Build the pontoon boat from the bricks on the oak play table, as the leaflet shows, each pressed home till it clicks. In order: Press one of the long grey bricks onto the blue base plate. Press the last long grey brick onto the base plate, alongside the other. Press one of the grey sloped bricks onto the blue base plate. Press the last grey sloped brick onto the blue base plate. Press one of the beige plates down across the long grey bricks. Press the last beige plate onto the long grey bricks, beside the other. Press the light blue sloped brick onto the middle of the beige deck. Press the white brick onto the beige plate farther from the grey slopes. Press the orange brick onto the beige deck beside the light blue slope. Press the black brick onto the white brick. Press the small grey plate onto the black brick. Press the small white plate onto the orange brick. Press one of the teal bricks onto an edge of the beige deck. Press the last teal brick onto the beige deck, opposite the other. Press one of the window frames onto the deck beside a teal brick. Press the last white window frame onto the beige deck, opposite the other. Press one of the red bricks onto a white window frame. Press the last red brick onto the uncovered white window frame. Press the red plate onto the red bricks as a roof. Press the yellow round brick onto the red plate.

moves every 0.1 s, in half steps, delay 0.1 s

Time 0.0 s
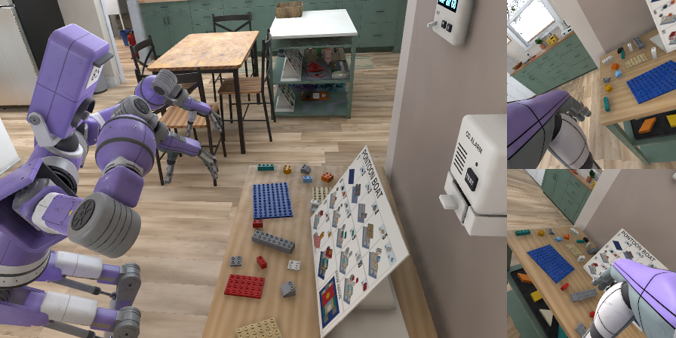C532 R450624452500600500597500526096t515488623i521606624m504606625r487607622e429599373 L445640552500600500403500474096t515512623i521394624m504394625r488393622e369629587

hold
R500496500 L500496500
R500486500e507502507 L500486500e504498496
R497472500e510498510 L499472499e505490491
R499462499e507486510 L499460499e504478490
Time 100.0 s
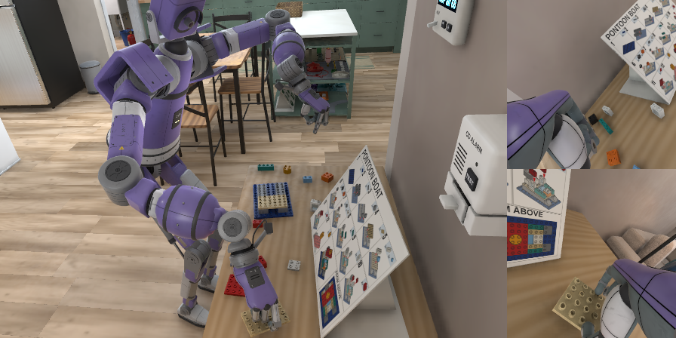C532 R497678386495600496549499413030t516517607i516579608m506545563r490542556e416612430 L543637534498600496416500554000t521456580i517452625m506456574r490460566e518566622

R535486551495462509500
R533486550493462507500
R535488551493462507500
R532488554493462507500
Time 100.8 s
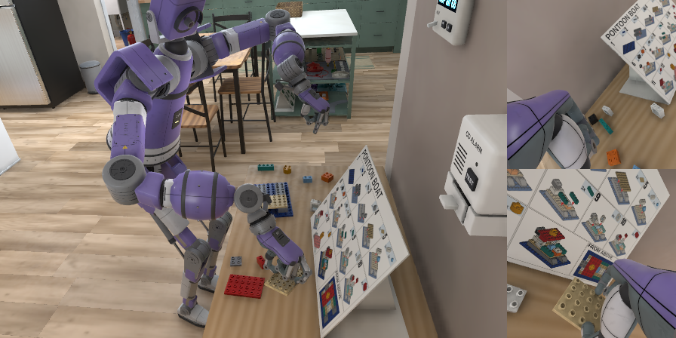C532 R509672408491598482588499453030t516517607i516579608m506545563r490542556e418610429 L543637534498600496416500554000t521456580i517452625m506456574r490460566e518566622

R511488562496462502500
R507490566496462502500
R503488568497462500500
R499488572499462501500
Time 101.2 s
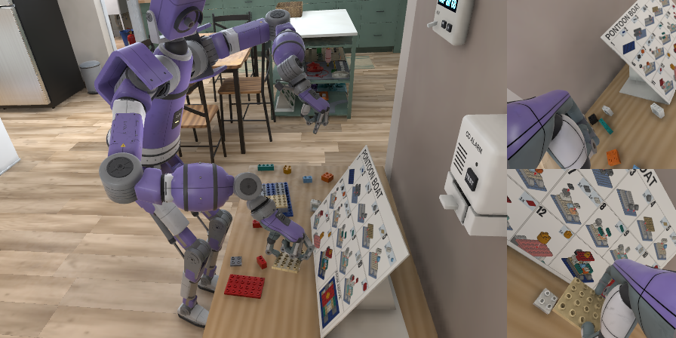C532 R511669422496597476598499479030t516517607i516579608m506545563r490542556e416609429 L543637534498600496416500554000t521456580i517452625m506456574r490460566e518566622

R493488570499462501500
R490488573500462500500
R487488576503462500500
R485490576503462500500
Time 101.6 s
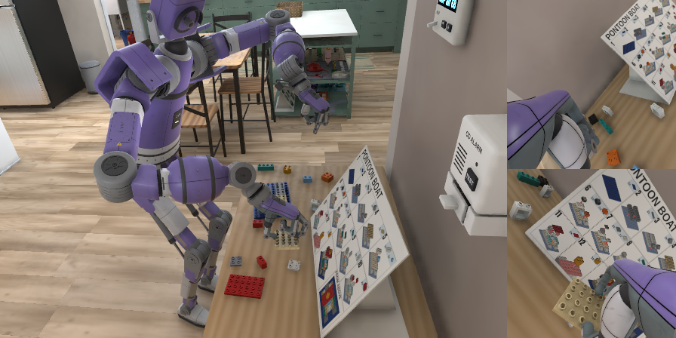C532 R510667437503597475600499507030t516517607i516579608m506545563r490542556e413607428 L543637534498600496416500554000t521456580i517452625m506456574r490460566e518566622

R483492577503460500500
R484494573503462503500
R486494571503462503500
R487496570504462501500
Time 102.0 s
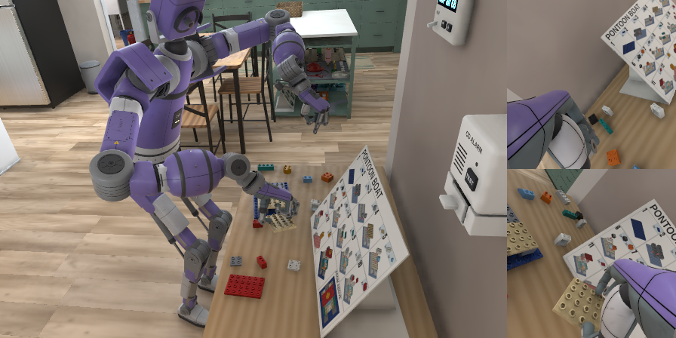C532 R507665455509597479592500538030t516517607i516579608m506545563r490542556e412606427 L543637534498600496416500554000t521456580i517452625m506456574r490460566e518566622

R489498568506462503500e511492497
R491498565506462503500
R493500564506460503500
R491502563506460503500
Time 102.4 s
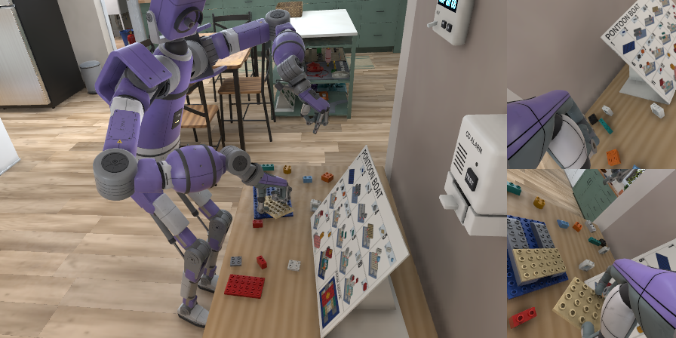C532 R505665468513598485580499560030t516517607i516579608m506545563r490542556e415606427 L543637534498600496416500554000t521456580i517452625m506456574r490460566e518566622

R494504560504462504500
R494506560506462505500
R497506557505464507500
R497508557505462507500
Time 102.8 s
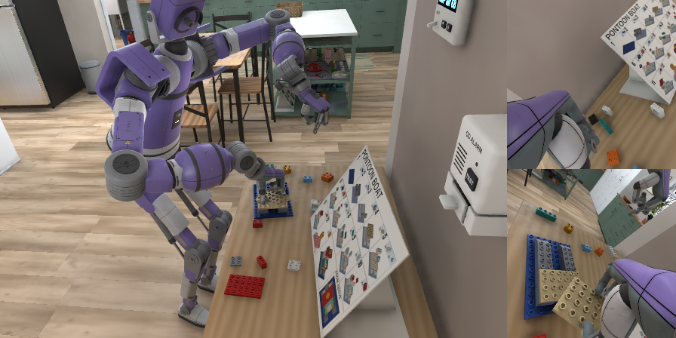C532 R504666481513599491560499580030t516517607i516579608m506545563r490542556e422608429 L543637534498600496416500554000t521456580i517452625m506456574r490460566e518566622

R498510555505462507500
R498512555505462507500
R499512554503464508500
R499512557503462508500
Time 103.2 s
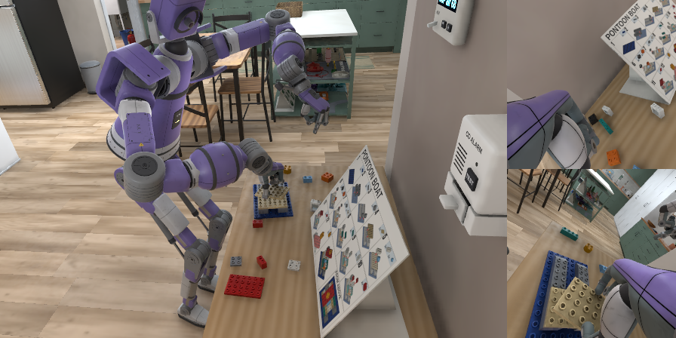C532 R503668493509600497536499593030t516517607i516579608m506545563r490542556e431612432 L543637534498600496416500554000t521456580i517452625m506456574r490460566e518566622

R499512557503462508500
R499512554503462508500
R499514554500464508500
R501520552500464508500
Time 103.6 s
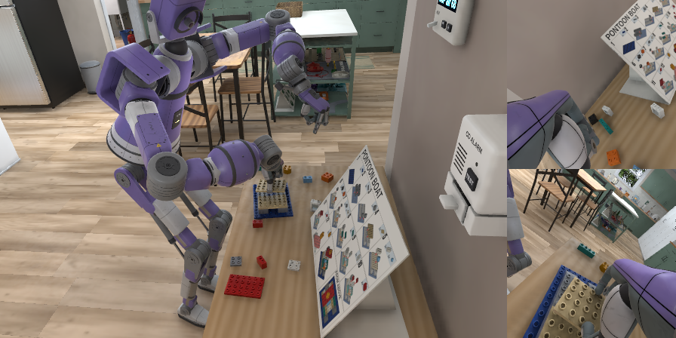C532 R503671505503600501508499600030t516517607i516579608m506545563r490542556e443616439 L543637534498600496416500554000t521456580i517452625m506456574r490460566e518566622

R500524547499468507500
R498530528499480504500
R499530510e510508512
R500520500e500502503
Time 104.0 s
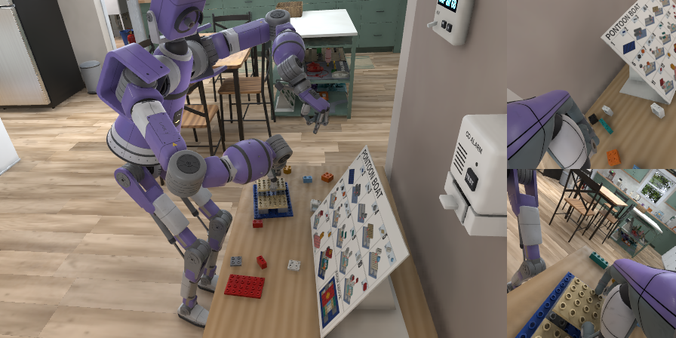C532 R503677511499600501493499600030t516517607i516579608m506545563r490542556e449619445 L543637534498600496416500554000t521456580i517452625m506456574r490460566e518566622

hold
hold
hold
R498504496
R497506492501502499500
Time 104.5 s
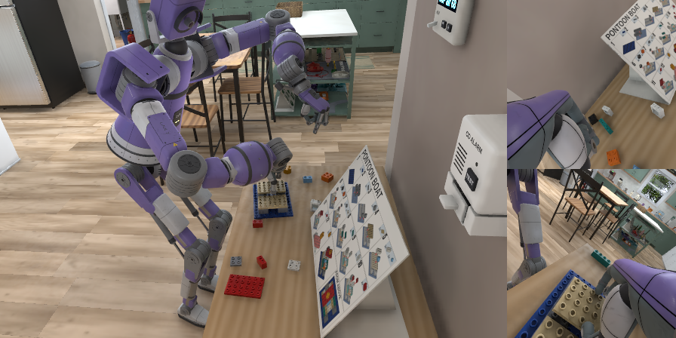C532 R503678511500600501493499600030t516517607i516579608m506545563r490542556e449619445 L543637534498600496416500554000t521456580i517452625m506456574r490460566e518566622

R498506493
R500504497500500500500
R501504501
R501504501t498506498r500501499
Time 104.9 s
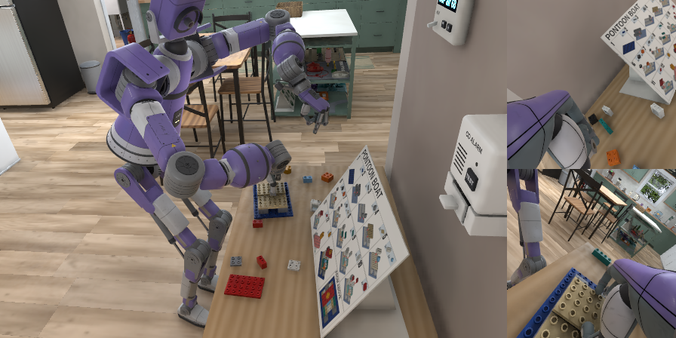C532 R503679510500600501493499600030t516517607i516579608m506545563r490542556e448619445 L543637534498600496416500554000t521456580i517452625m506456574r490460566e518566622

R500506500
R499508499
R500508500
R500512500
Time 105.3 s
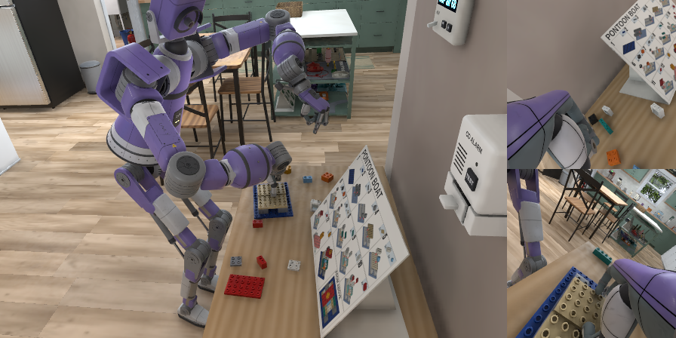C532 R503680510500600501493499600029t515517607i516579608m506545563r490543555e448620445 L543637534498600496416500554000t521456580i517452625m506456574r490460566e518566622

R500514500
R500516500
R500516500
Rt501505500
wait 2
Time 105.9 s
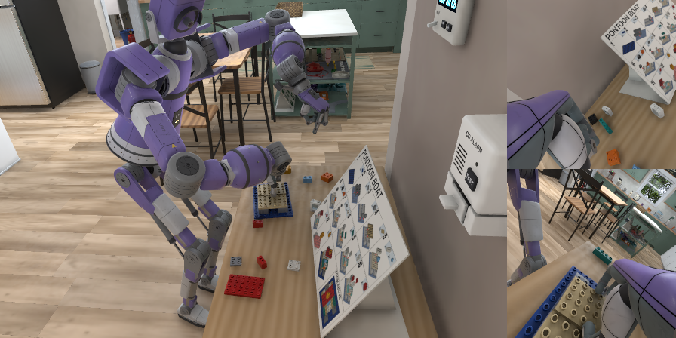C532 R503680510500600501493499600030t515517607i516579607m506545563r490543555e448620445 L543637534498600496416500554000t521456580i517452625m506456574r490460566e518566622

R499510499
R499504499
R499498499
R499492499
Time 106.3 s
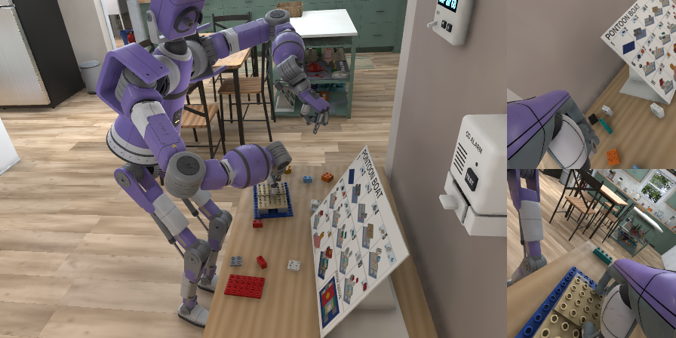C532 R503680510500600501493499600030t515517607i516579608m506545563r490543555e448620445 L543637534498600496416500554000t521456580i517452625m506456574r490460566e518566622

hold
R500496500
hold
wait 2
R501502501499502499500
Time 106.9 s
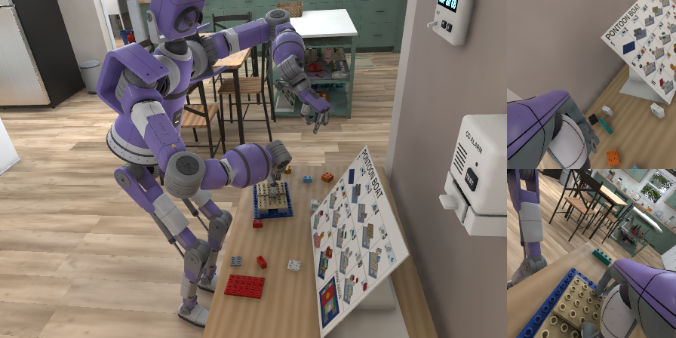C532 R503679510500600501493499600030t516516607i516578608m506545563r490543555e448619445 L543637534498600496416500554000t521456580i517452625m506456574r490460566e518566622

R501506501
R499508501
R499510501
R500510500
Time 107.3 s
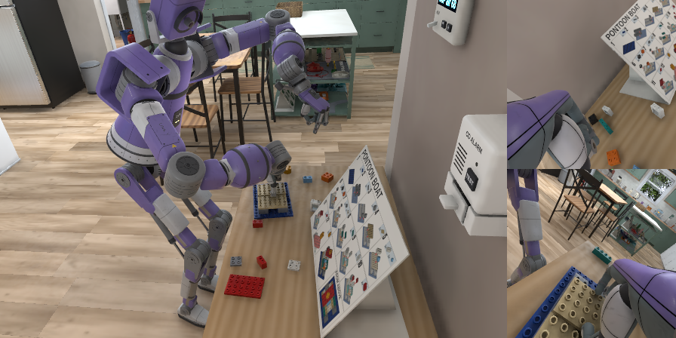C532 R503680510501600500494500600030t516516607i516578608m506545563r490543555e448620445 L543637534498600496416500554000t521456580i517452625m506456574r490460566e518566622

R499512499
R499516499
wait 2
R499510499
R499502499
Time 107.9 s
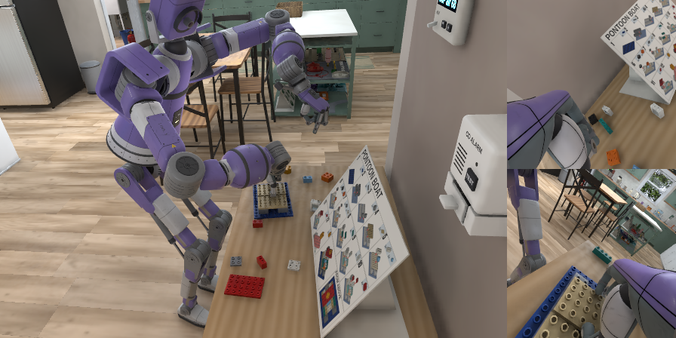C532 R503680510501600500494500600030t516516607i516578607m506545563r490543555e448620445 L543637534498600496416500554000t521456580i517452625m506456574r490460566e518566622

R499496499
R500492500
R500492500
hold
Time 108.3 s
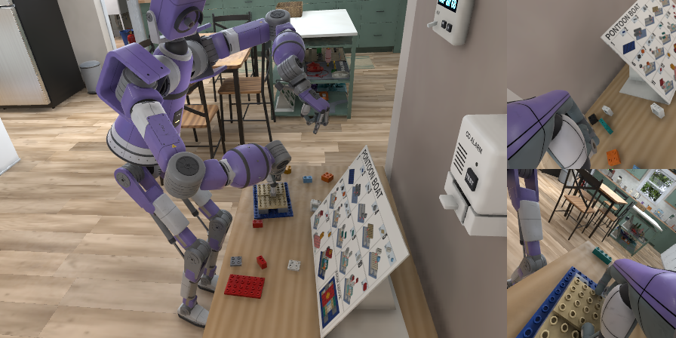C532 R503679510500600500494500600030t516516608i516578608m506545563r490543555e448620445 L543637534498600496416500554000t521456580i517452625m506456574r490460566e518566622

hold
hold
R500502500
R500504500499500499500
R499506501
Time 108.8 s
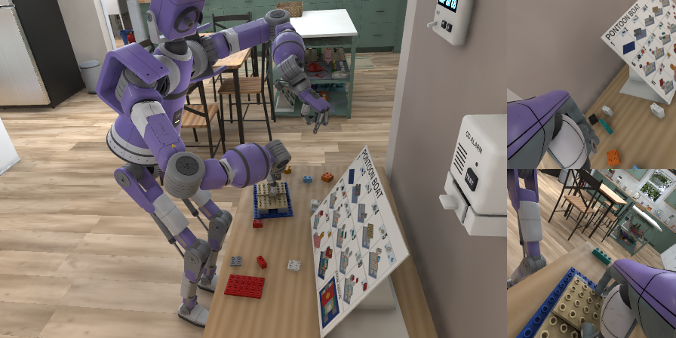C532 R503679510501600500494500600030t516516608i516578608m506545563r490543555e448620445 L543637534498600496416500554000t521456580i517452625m506456574r490460566e518566622

R499508501
R500510500
R500510500
R500512500
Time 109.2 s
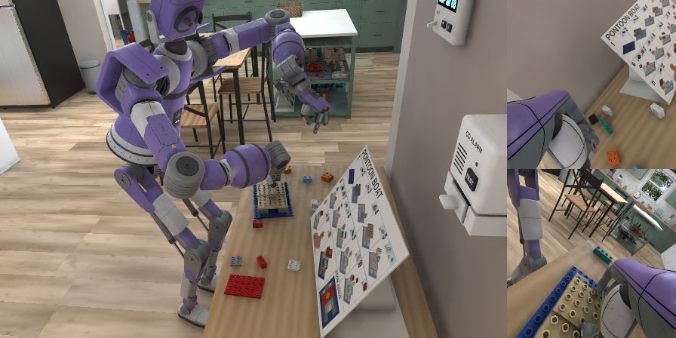C532 R503680510501600500494500600030t516516607i516578607m506545563r490543555e448620445 L543637534498600496416500554000t521456580i517452625m506456574r490460566e518566622

R499514499
R499514499
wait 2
R499508499
R499502499t500505499i500495499
R500500500t500502500i500498500
Rt500499500i500500501
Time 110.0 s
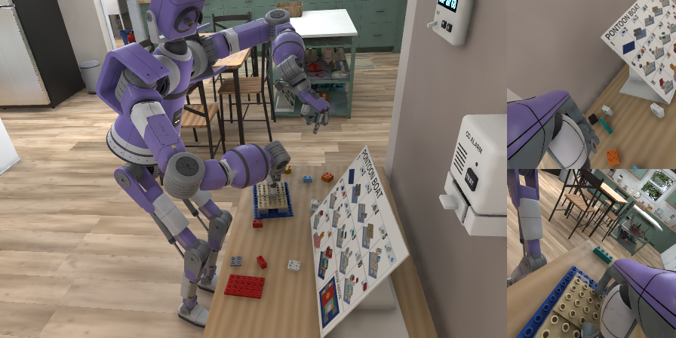C532 R503680510501600500494500600030t516516607i516578607m506545563r490543555e448620445 L543637534498600496416500554000t521456580i517452625m506456574r490460566e518566622

R500500500t500498502i499501502
Ri499502503
Rt499498503i499503503
hold
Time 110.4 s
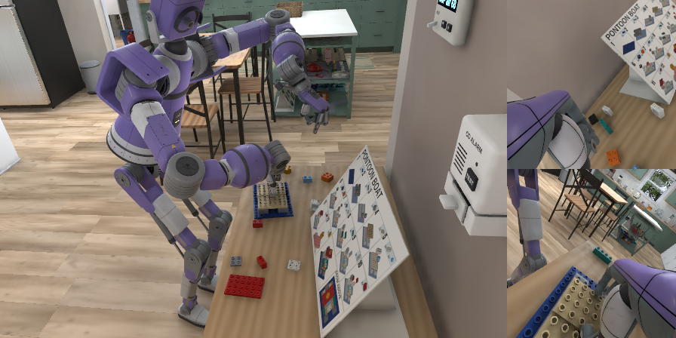C532 R503680510501600500494500600031t516515609i516578609m506545563r490543555e448620445 L543637534498600496416500554000t521456580i517452625m506456574r490460566e518566622

Rt500497502i500503502
Rt500497502i500503502
R500496497
R499486499t499497502
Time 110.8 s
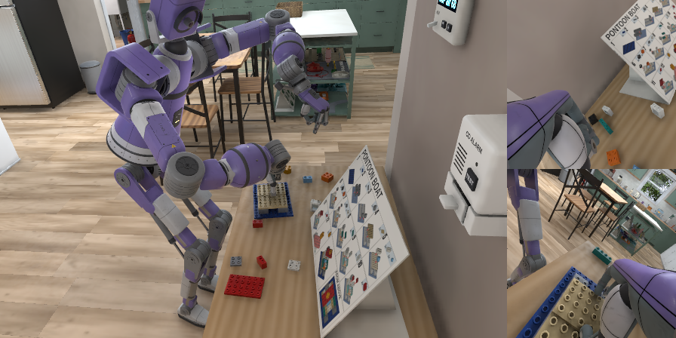C532 R503679510501600500494501600035t515513611i515581612m506545563r490543555e448620445 L543637534498600496416500554000t521456580i517452625m506456574r490460566e518566622

R500468500i499502501e507482490
R501458501t500500499i499500500m500499505r500498504
R500470500i500499500m500498507r500497506
R500488500m500498507r500497507
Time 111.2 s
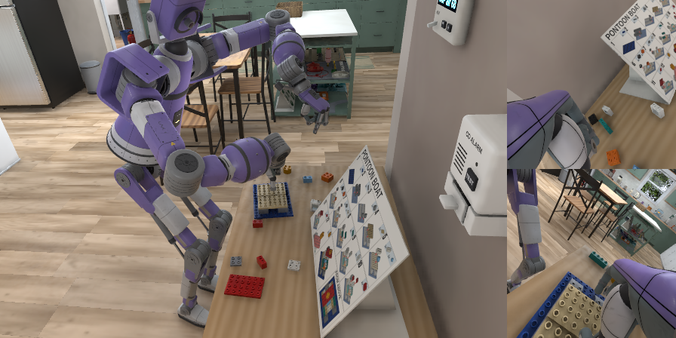C532 R503673510501600500494501600035t515512611i515582612m506543567r490541559e449616443 L543637534498600496416500554000t521456580i517452625m506456574r490460566e518566622

Rm500500506r500499506
Rm500501504r500500504
Ri500501500
Rt513507503i500507502m500500507r500500502
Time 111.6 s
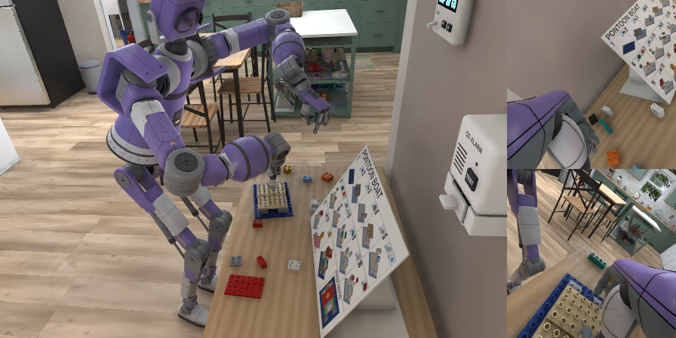C532 R503672510501600500494500600035t515512611i515581612m506543573r490540565e449616443 L543637534498600496416500554000t521456580i517452625m506456574r490460566e518566622

Rt539526501i502526505m498511533r500498515
Rt552547489i506547495m497555551r497523547
Rt540562473i510548484m498599525r493575548
Rt507563464i508528485m500594491r493604511
